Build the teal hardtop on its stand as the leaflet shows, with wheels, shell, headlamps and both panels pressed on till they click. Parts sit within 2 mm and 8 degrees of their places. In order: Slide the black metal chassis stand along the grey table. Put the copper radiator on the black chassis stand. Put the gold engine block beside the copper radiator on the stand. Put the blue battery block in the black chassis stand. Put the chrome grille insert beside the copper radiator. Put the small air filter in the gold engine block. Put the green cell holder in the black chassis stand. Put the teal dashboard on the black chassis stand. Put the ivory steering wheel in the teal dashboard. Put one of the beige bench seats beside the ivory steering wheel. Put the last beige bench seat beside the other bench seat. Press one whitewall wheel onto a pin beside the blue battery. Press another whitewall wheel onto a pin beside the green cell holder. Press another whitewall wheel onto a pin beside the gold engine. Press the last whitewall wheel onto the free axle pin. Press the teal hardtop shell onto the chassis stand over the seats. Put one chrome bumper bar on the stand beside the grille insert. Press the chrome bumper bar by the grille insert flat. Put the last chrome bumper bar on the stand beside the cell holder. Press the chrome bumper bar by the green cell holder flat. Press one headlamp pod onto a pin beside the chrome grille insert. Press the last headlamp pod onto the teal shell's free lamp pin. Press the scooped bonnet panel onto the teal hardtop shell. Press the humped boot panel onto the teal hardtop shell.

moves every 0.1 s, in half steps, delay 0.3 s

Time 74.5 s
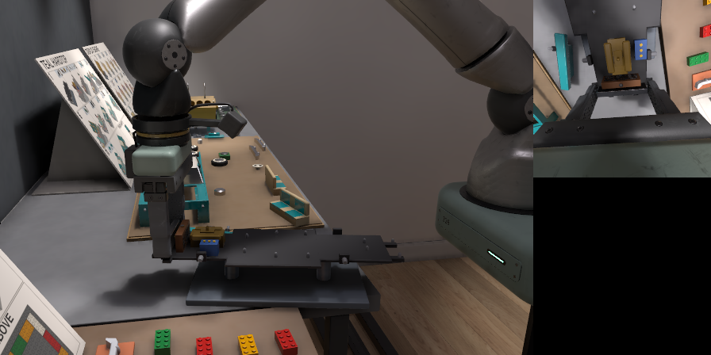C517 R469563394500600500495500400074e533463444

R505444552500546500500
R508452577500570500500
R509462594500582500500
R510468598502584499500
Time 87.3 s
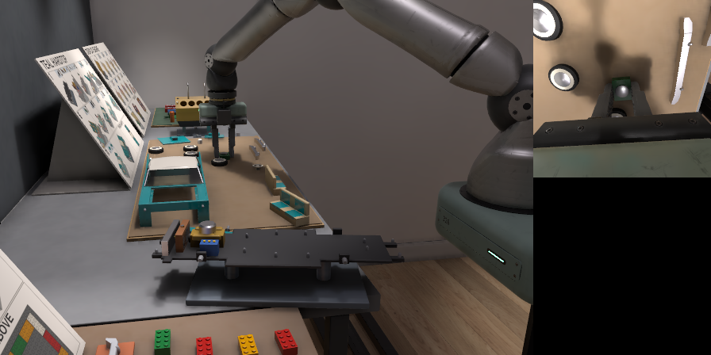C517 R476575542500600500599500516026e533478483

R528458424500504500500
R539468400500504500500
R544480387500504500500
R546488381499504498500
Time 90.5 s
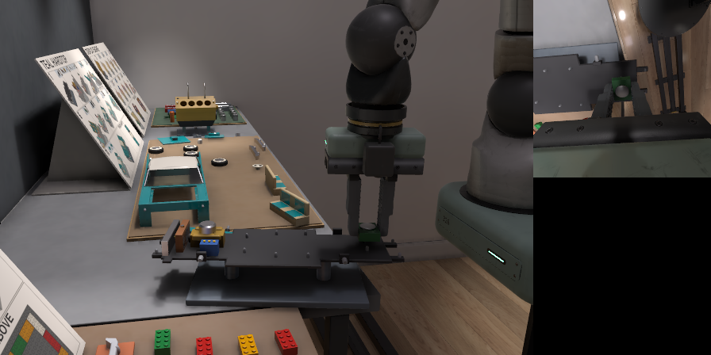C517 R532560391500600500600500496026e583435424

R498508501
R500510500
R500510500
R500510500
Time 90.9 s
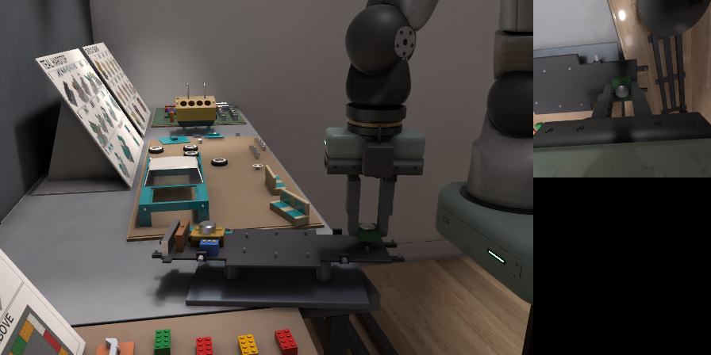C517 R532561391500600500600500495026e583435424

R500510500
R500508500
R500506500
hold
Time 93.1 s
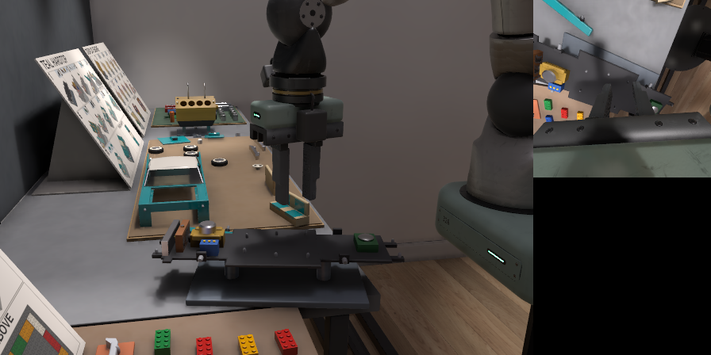C517 R500552406500600500577500564031e571438427

R429548533501438502500
R457554521501456502500
R478550510500476500500
R493536503501490502500
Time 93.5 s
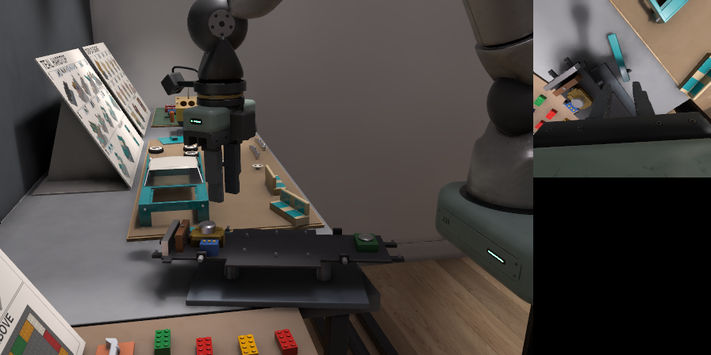C517 R482559415501600500540500592031e553446431

hold
hold
hold
hold
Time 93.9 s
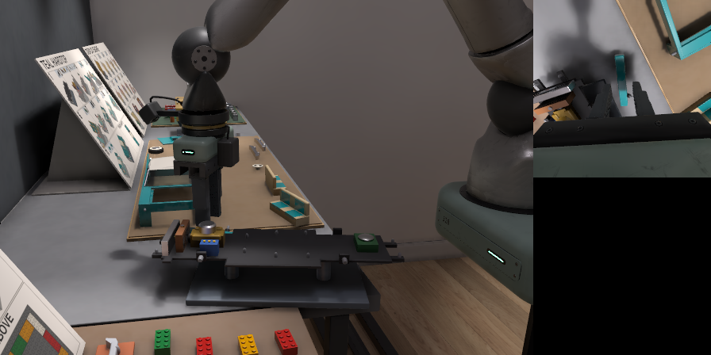C517 R479566417500600501529499596031e548450431

R500514500498500501497
R502526499
R502528499
R500524500
R498518501
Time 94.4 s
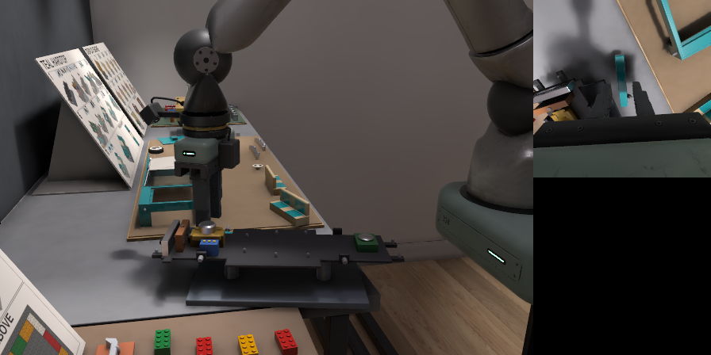C517 R479568417500600500529500596028e546451431

R500512500
R502506499
R500502500
hold
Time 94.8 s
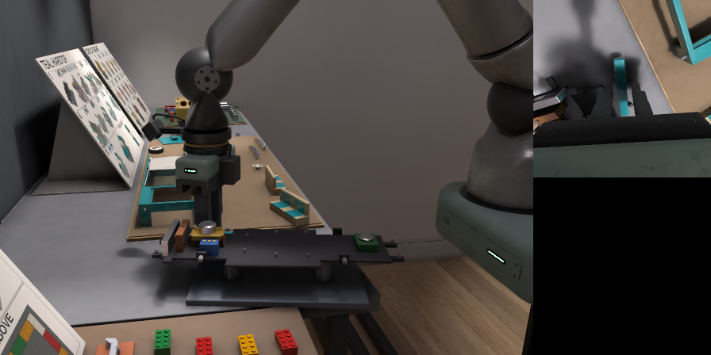C517 R479573417500600500529500596028e544453430

hold
R500500500500500500473
hold
hold
hold
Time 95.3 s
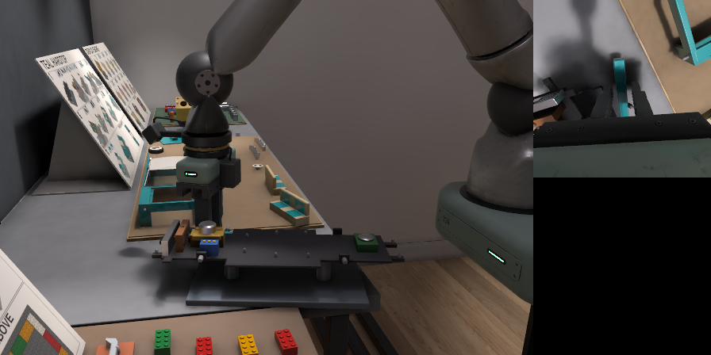C517 R480574416500600500529500596028e544453430

R500490500
R500472500
R499452498500506500500
R501438497499516498500
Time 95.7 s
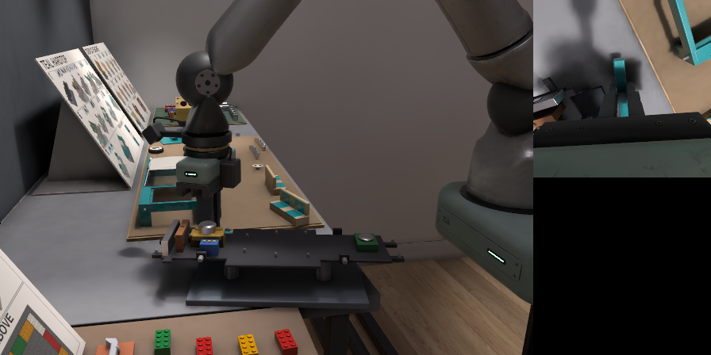C517 R480574417500600500529500596013e545453431

R504428494499536498500
R508422488502560499500
R515426474502574499500
R526440456500578500500
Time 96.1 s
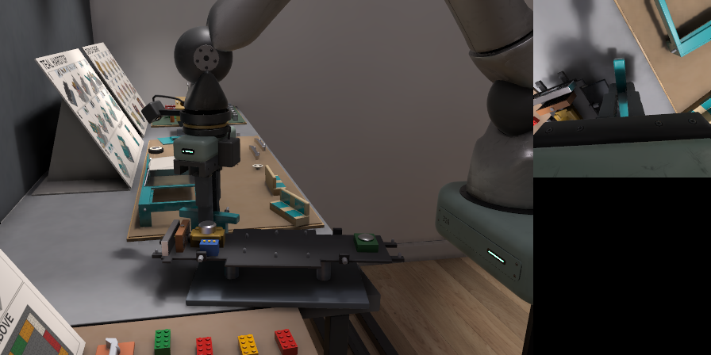C517 R480562416500600499538500593013e551448431

R534466443500578500500
R538498433500578500500
R538520433500574500500
R535528441500568500500
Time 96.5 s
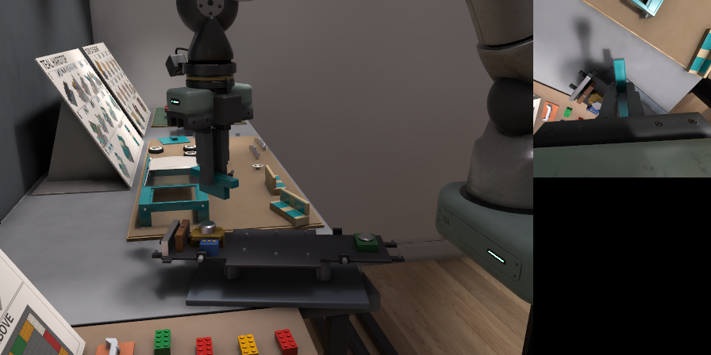C517 R484547409500600500581500558013e561443425

R526532456500554500500
R517534473500534500500
R509526490500518500500
R503512497
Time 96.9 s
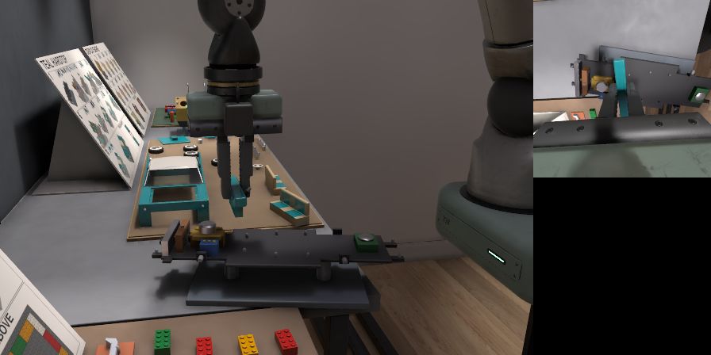C517 R492552395500600500600500508013e564443418

hold
hold
hold
R498506501
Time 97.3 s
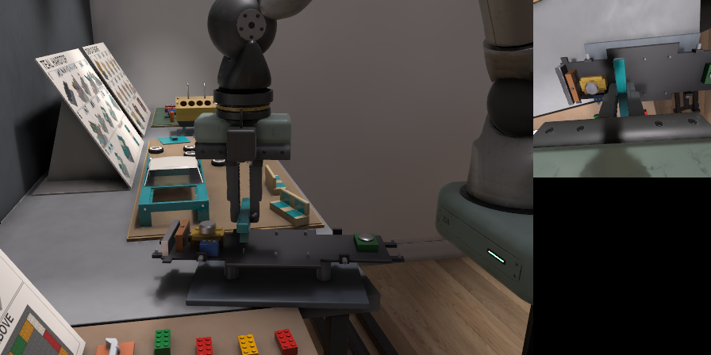C517 R494556392500600500600500496013e563444416

R499512503
R501512502
R500510500
R500510500
R500510500
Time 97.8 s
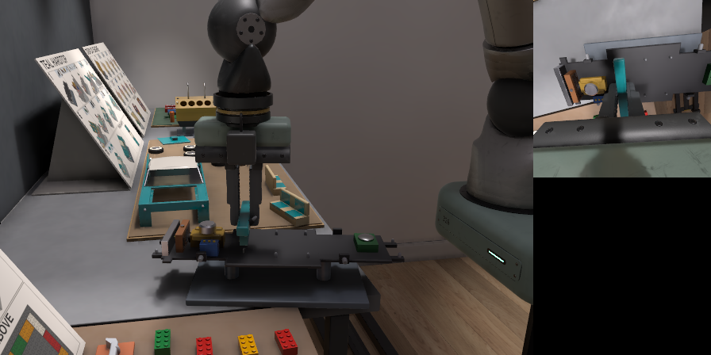C517 R494558393500600500600500496013e562445415

R500508500
R500506500
hold
R500502500
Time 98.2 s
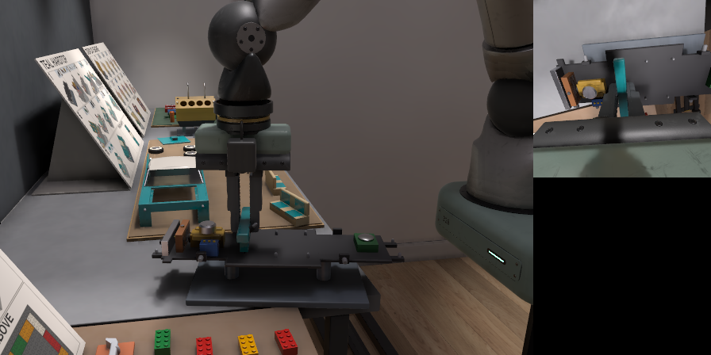C517 R494560393500600500600500496013e561445415

hold
hold
R500502500500500500519
hold
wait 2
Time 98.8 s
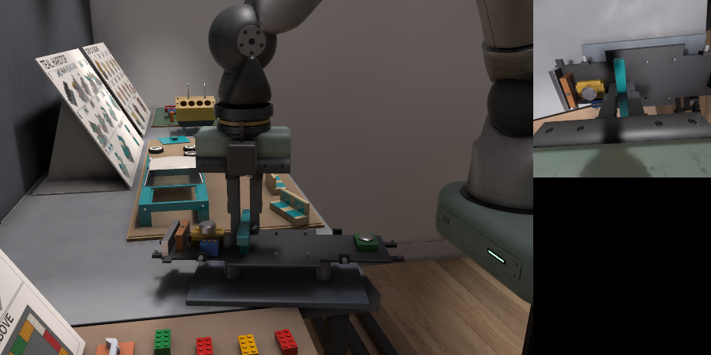C517 R494560393500600500600500496028e561445415

R500490500
R500470500
R501458513499496498500
R501458537498490496500
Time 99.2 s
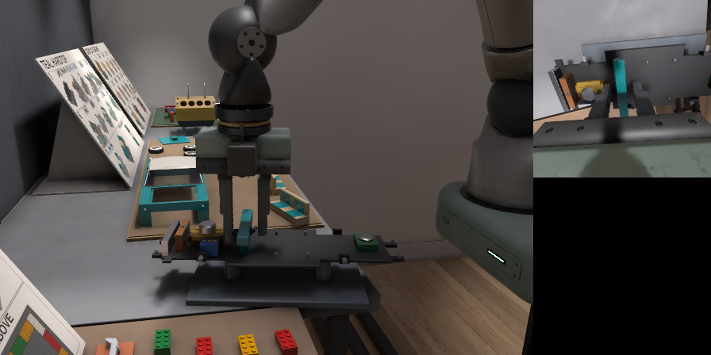C517 R494560393500600500600500496032e561445415

R499470568498480496500
R502486600498468495500
R504500618497462493500
R503506626497460493500
